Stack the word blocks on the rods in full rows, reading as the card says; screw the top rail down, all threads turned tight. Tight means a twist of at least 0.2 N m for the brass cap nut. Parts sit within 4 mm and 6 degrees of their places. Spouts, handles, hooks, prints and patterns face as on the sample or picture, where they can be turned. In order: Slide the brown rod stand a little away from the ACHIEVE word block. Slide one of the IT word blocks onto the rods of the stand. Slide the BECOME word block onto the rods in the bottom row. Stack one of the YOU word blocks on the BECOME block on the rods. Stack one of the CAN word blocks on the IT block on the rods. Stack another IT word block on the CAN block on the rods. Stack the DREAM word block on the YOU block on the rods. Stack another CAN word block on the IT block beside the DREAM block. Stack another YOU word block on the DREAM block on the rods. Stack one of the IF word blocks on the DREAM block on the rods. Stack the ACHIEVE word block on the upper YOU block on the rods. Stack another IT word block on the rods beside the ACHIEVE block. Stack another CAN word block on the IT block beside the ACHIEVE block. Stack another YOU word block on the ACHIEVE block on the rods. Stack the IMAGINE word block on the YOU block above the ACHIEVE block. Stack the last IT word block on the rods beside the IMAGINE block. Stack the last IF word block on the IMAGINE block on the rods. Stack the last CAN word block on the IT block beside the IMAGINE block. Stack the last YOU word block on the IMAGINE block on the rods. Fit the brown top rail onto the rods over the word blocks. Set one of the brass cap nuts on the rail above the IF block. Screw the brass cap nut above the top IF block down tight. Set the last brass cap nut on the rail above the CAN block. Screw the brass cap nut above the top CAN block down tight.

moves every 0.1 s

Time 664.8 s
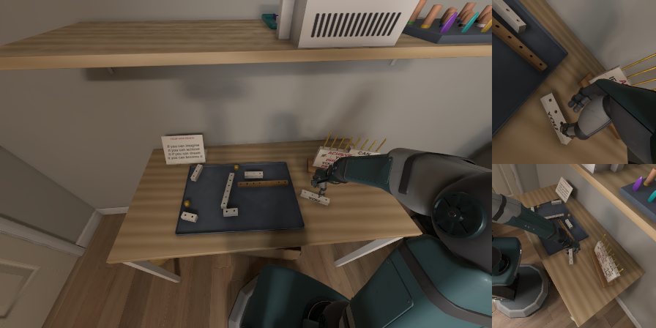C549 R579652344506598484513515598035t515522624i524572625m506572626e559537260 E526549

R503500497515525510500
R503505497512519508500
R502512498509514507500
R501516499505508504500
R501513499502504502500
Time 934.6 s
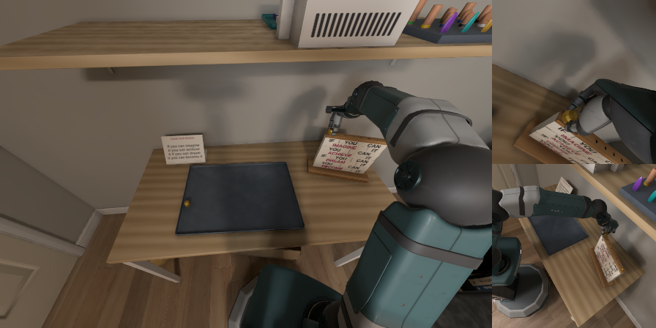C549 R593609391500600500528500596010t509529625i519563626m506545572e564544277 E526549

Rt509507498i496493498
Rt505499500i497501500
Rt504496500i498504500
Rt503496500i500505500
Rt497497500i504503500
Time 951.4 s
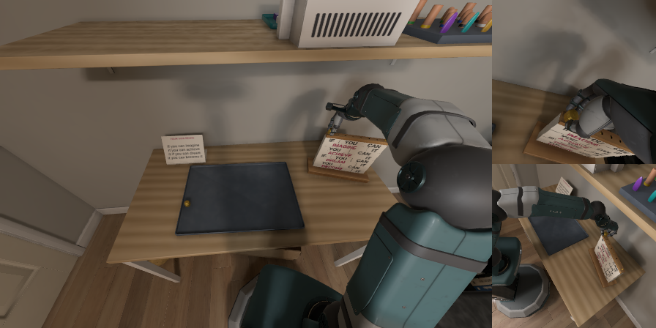C549 R592609390489599505543500590016t509532623i524560624m504564624e564544276 E526549

R502499500502506504500
Rt515532486i496481492
hold
hold
Rt516526490i497484494m501492497
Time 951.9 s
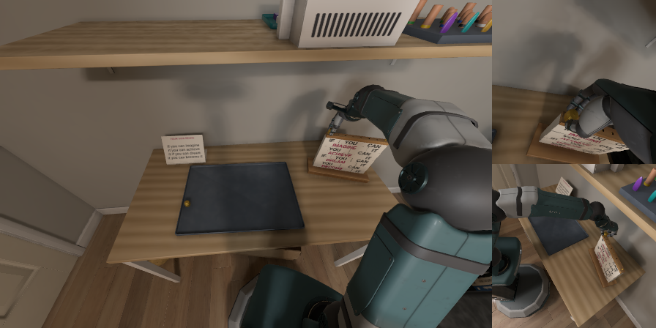C549 R592609390486599508549500587016t510532623i522561625m503564625e564544276 E526549

R502499500t516519494i498488496m501494498
Rt513513497i498492498m501496499
Rt508510498i498494498m501497499
Rt497504499i499498499m501498499
Rt494500500i500499500
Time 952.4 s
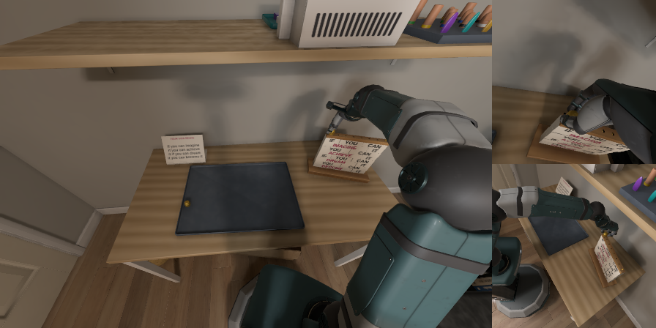C549 R592609391485599508549500587014t523534623i521561625m504565625e564544276 E526549

Rt493499500i500500499m500499500
Rt493499500
Rt493499500i500501500
R500500500t493499500m500498499
R500500500
hold
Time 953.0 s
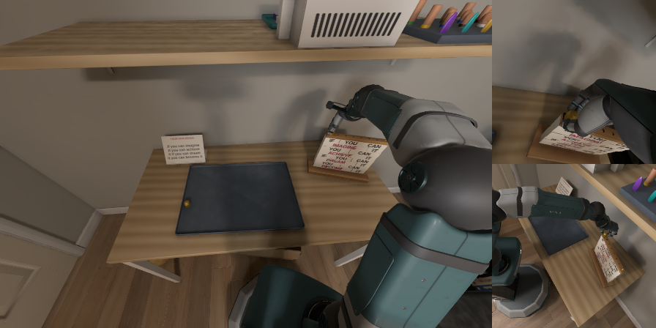C549 R592609391485599508549500587020t516529624i521563625m504565625e564544276 E526549

Rt498503500i500498500
Rt499502500i500499500
Rt500501500i500500499m500499500
Rt500498500i500502500m500502500
Rt500496500i500505500m500504500
Rm500504500
Rt500497500i500504500m500502500
hold
Rt499499499
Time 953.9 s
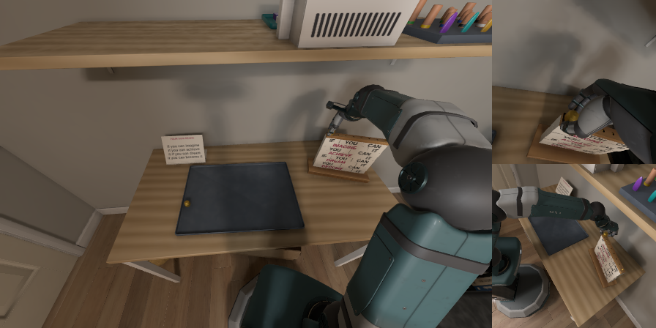C549 R592609391485599508549500587028t516525625i521568625m504569625e564544276 E526549

Rm500501500
Rt499499500
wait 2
R500499500498492494500i500501500
R500499500497483488500
R499500500496479485500
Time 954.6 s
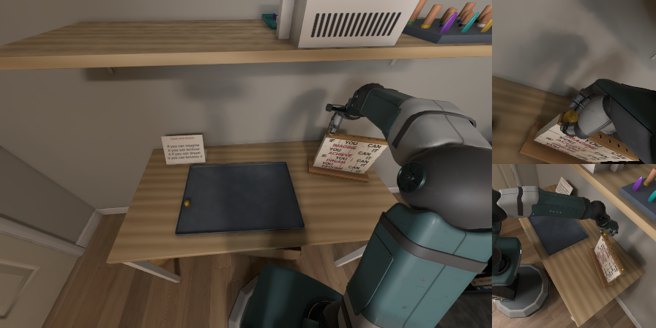C549 R592609390495600504535498594031t515524624i521569625m504570625e564544276 E526549

R499500500496479485500
R499500500496480486500
R499500500496482488500
R499500500497489493500
R500500500499496497500
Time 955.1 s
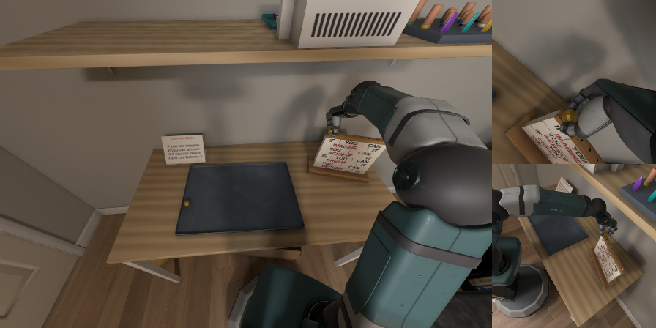C549 R593609390515599499507500600031t515524624i521570625m504570625e563544277 E526549

hold
hold
Rt500506500i500495500m501495500
Rt500512500i500489500m501489500
Ri500489500m500489500
Rt501508498i500498499m500501500
